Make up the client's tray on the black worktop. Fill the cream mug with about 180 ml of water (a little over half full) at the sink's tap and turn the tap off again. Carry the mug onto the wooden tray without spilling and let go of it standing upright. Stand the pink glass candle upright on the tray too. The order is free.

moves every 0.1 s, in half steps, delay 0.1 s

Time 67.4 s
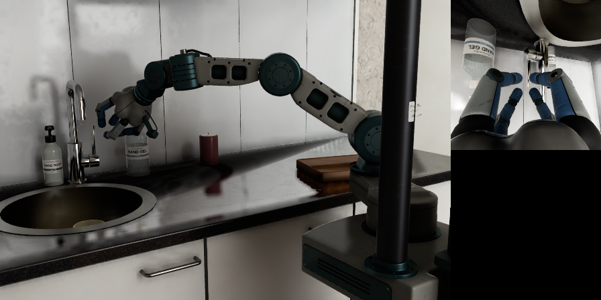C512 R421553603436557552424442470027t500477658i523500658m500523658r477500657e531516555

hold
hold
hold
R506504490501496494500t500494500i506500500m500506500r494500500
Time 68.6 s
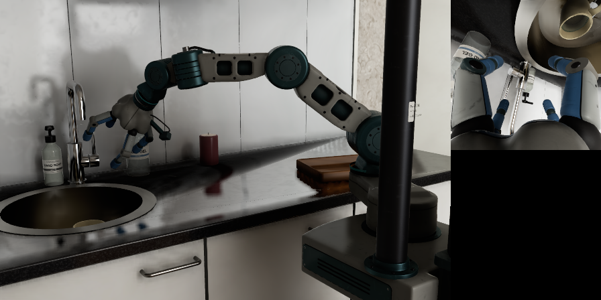C512 R425562584442571540424469444121t500430658i570500658m500570657r431500658e533512550

R495526454506476474500
R497526453506476474500
R496526451506476476500
R497524453508476475500
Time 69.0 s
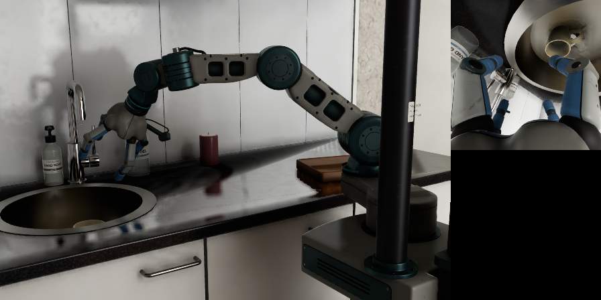C512 R424567575448578534430484430121t500430658i570500658m500570657r430500658e529512548

R495526456508476475500
R495526454506474476500
R497526453506476476500
R497524453508476475500
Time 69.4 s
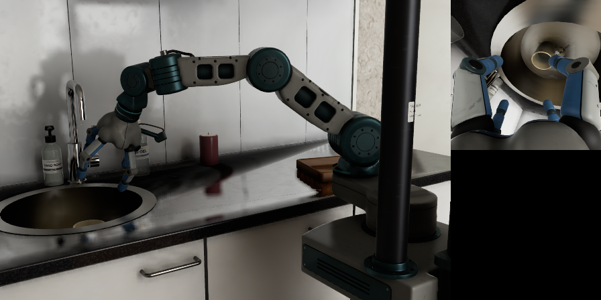C512 R424573564458586529445502417121t500430658i570500658m500570657r430500658e521513542

R494526452508476475500
R495528454506476476500
R496530458506476476500
R487540474508476475500
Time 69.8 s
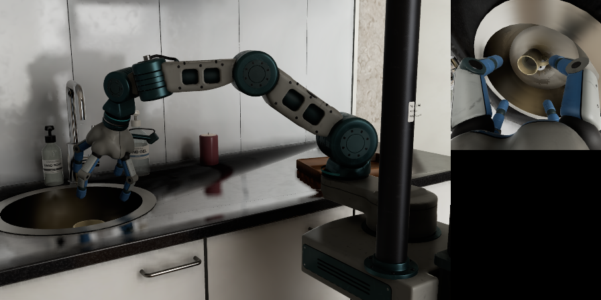C512 R423580554469591528463515408121t500430658i570500658m500570657r430500658e512515536

R476552496508476475500
R469564524505480480500e439550495
R467566543504486484500
R472554546504490491500
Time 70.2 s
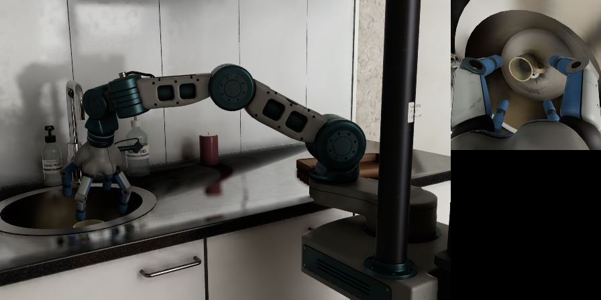C512 R418591556479594528479524405121t500430658i570500658m500570657r430500658e502521533

R479538532503492495500
R490520517
hold
hold
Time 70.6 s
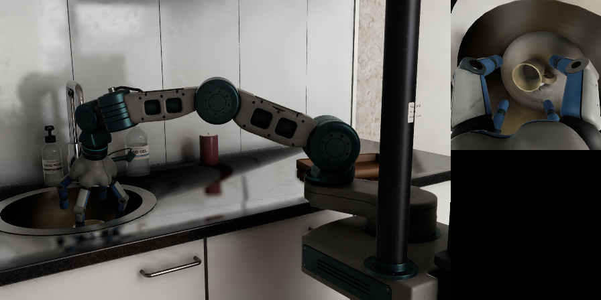C512 R415598562482594528485526405121t500430658i570500658m500570657r430500658e495528534

R500498500500500500500
hold
hold
R495514503t500505500i495500500m500494500r505500500
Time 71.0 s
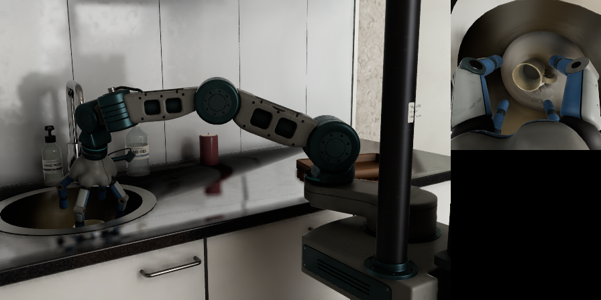C512 R414598562482594528485526405121t500430658i570500658m500570657r430500658e495528534

R489528507t500511500i489500500m500488500r511500500
R487542507t500511500i489500500r511500500
R489546505t500503500i493500500m500493500r506500500
R493546504t500503500r503500500
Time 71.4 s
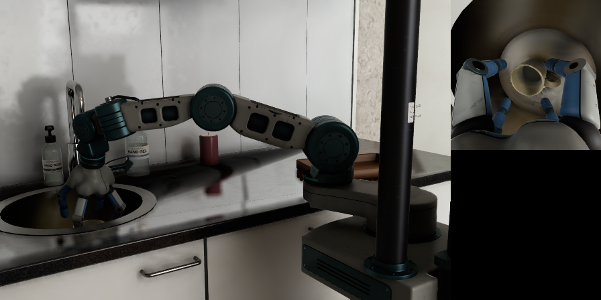C512 R412606564482594528485526405101t500440658i560500658m500560657r440500658e492533535

R497544503t500505500i493500500m500493500r507500500
R500540500t500511498i485500498m500485498r515500498
R500534500t500503500i495500500m500496500r505500500
R500520500t500497500i504500500m500505500r496500500
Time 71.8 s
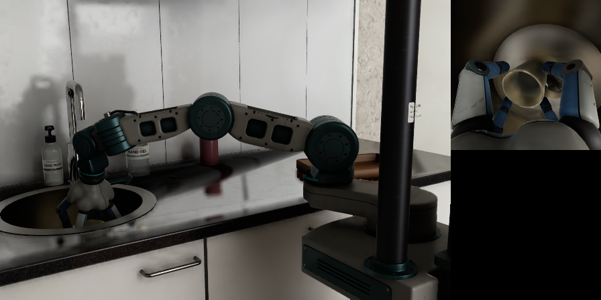C512 R412614564482594529485526405085t500447657i551500657m500551657r449500657e492537535

R500506500t500494501
hold
hold
Rt500505500i495500500m500495500r505500500
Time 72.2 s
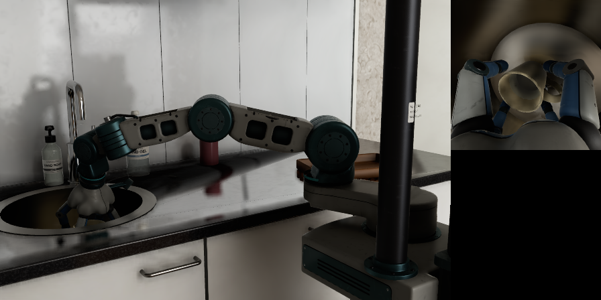C512 R412615564481594528485526405097t500442658i558500658m500558657r443500658e492538535

Rt500505500i495500500r505500500
Rt500505500i495500500r505500500
Rt500505500i495500500m500495500r505500500
Rt500505500i495500500m500495500r505500500
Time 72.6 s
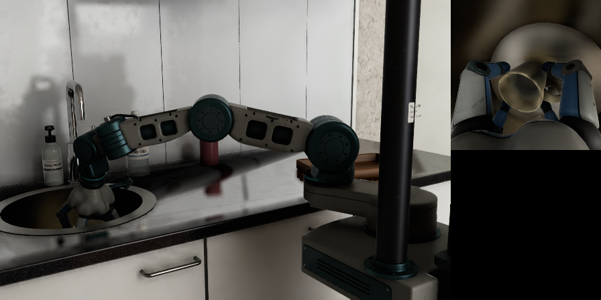C512 R412615564481594528485526405086t500447658i553500658m500553657r447500658e492538535

Rt500505500i495500500m500495500r505500500
Rt500500499i495500500m500495500r505500500
Ri495500500m500495500r505500500
Rt500499500i499500500m500495500r501500500
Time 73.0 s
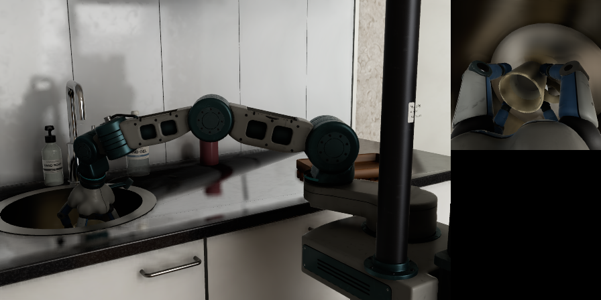C512 R412615564481594528484526405080t500449658i549500658m500548657r452500658e492538536

Rm500495500
Ri498500499m500499500r502500499
Rt500509498i485500496m500487497r515500496
Rt500519496i472500492m500475492r528500492
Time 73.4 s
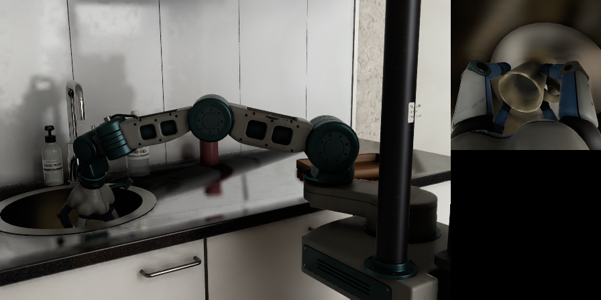C512 R412615564482594528485526405078t500448658i549500658m500545658r452500658e492538535

Rt500524493i464500487m500466487r536500487
hold
hold
hold
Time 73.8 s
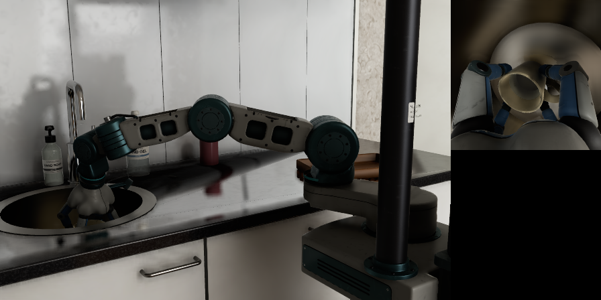C512 R412616564482594528485526405073t500451657i546500657m500543657r454500657e492538535

hold
R500498502
hold
R500498502
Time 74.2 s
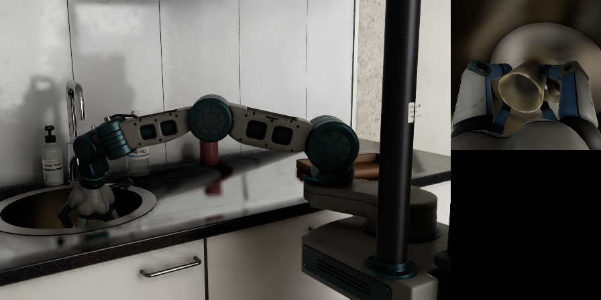C512 R412616564482594528485525405073t500451657i546500657m500543657r454500657e492538536

hold
hold
R500482500
R502462500e503486497
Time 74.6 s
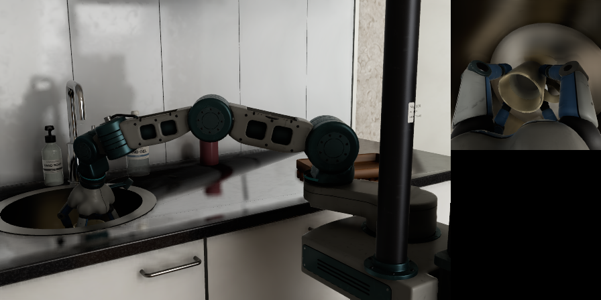C512 R412615564482594528484526405073t500451657i546500657m500543657r454500657e492537536

R503440495e507476494
R508422490e510462489
R517410477e515450484
R525404467
